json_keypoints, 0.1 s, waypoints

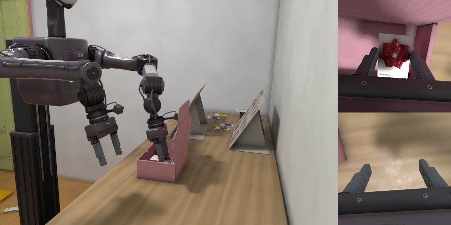R 424 -278 151, 31 -3 -95, -9 -100 0, 85. L 539 -53 80, 25 -6 -97, 1 -100 7, 57. Base. Camera 825 -1069 503, -25 94 -23, 97 26 2
{"right": {"points": [387.0, -274.7, 264.8, 428.9, -225.7, 150.8, 419.3, -329.9, 150.5]}, "left": {"points": [508.8, -45.5, 195.4, 539.8, -91.5, 82.2, 538.7, -14.5, 76.9]}, "base": [0.0, 0.0, 0.000]}

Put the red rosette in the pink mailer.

{"right": {"points": [386.8, -273.5, 265.0, 428.7, -224.6, 151.0, 419.1, -328.9, 150.9]}, "left": {"points": [517.0, -49.1, 135.5, 548.7, -94.5, 22.6, 547.9, -19.2, 17.3]}, "base": [0.0, 0.3, 0.000]}
